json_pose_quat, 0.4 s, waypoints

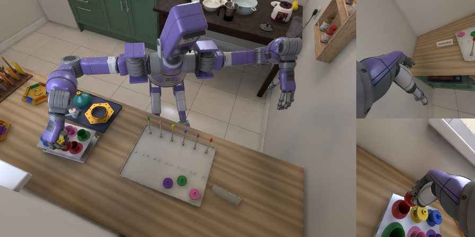R 457 -533 156, 0 0 -100, 82 -57 0, 6, tips 14 35 124, 25 55 126, 6 57 125, -10 43 56. L 413 440 300, 0 0 -100, -100 0 0, 96, tips 15 12 123, 21 -106 124, 4 -106 125, -13 -107 122. Base. Camera 904 -128 944, -55 13 -83, 15 99 5
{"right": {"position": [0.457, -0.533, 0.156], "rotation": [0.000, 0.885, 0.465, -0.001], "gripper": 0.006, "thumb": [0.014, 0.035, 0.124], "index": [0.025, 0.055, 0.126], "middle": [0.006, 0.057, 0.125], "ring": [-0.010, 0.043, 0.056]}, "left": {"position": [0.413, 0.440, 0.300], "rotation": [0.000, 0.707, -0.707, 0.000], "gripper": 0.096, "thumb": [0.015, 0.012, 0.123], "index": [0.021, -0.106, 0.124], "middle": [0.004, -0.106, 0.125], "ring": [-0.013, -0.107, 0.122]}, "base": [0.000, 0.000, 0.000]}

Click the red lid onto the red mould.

{"right": {"position": [0.439, -0.517, 0.142], "gripper": 0.000, "thumb": [0.018, 0.049, 0.120], "index": [0.022, 0.046, 0.123], "middle": [0.006, 0.052, 0.123]}}
